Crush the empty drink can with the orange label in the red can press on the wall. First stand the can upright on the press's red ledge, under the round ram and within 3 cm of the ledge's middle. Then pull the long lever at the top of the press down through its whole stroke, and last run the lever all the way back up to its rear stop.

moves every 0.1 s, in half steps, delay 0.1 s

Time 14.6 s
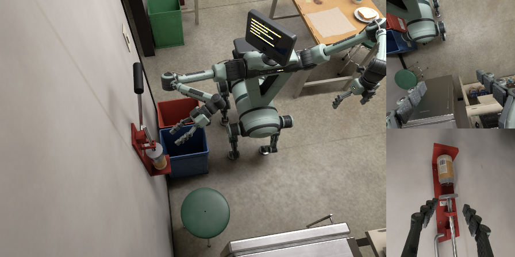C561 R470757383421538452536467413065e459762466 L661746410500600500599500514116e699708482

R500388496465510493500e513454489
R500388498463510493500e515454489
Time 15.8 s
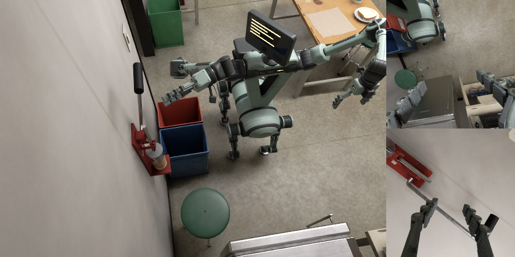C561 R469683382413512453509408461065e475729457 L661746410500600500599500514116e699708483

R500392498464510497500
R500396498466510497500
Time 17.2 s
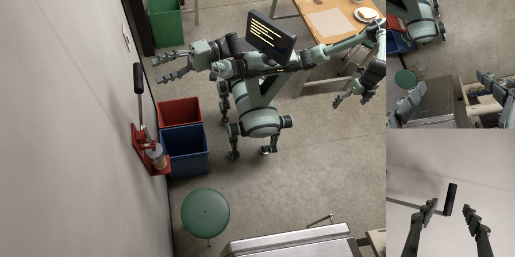C561 R468647380408500461500400500065e496712452 L662746410500600500599500514116e699708483

R442502477
R444500477
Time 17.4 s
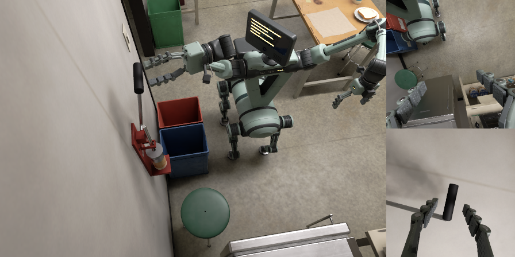C561 R461648378408500461500400500065e495713451 L661746410500600500599500514116e699708483

R450500479
R455500482500500502460
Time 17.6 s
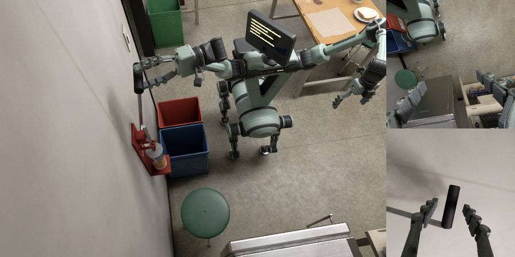C561 R455648375408501461499400500065e495713450 L661746410500600500599500514116e699708483

R469500485500498502460
R483500490498498502460
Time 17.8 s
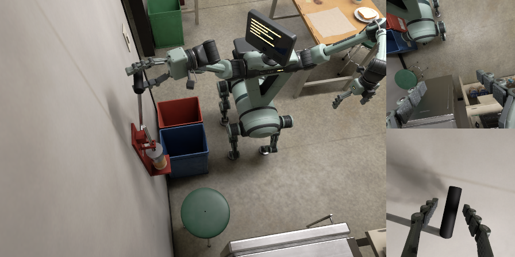C561 R450648373408500462500400500065e495714449 L661746410500600500599500514116e699708483

R492498497
R498498500500500500500
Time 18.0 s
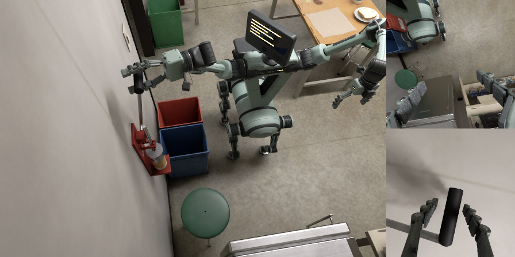C561 R448648372408500461500400500065e495714449 L661746410500600500599500514116e699708483

R500500500502500500460
R502500500500500500460
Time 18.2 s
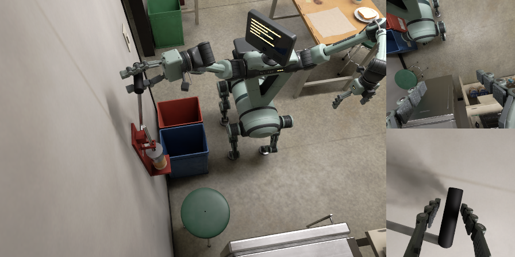C561 R447648372408500461500400500047e495714449 L661746410500600500599500514116e699708483

R500502500500500500467
R500500500
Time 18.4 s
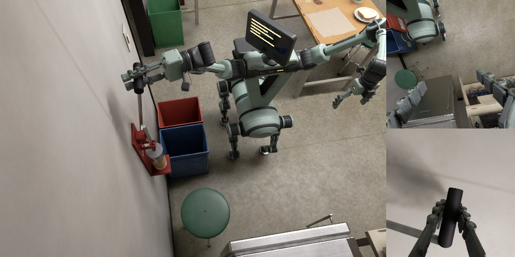C561 R447648372408500461500400500026e495714449 L662746410500600500599500514116e699708483

hold
hold
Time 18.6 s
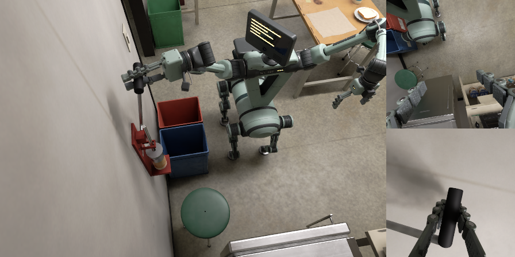C561 R447648372408500461501400500025e495714449 L662746410500600500599500514116e699708483

R512500501500500498500
R526502502e505492507
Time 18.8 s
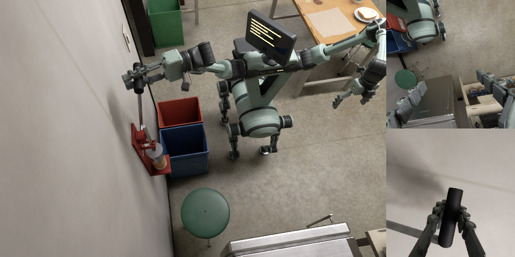C561 R447648372408500461501400500024e495714449 L661746410500600500599500514116e699708483

R552510507500500496500
R575520511
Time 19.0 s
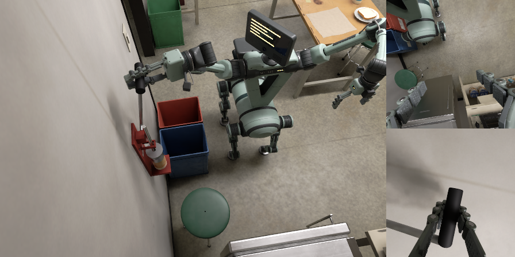C561 R449648372408500461500400500024e495714450 L661746410500600500599500514116e699708482

R591530512501500494500
R595538513501500492500
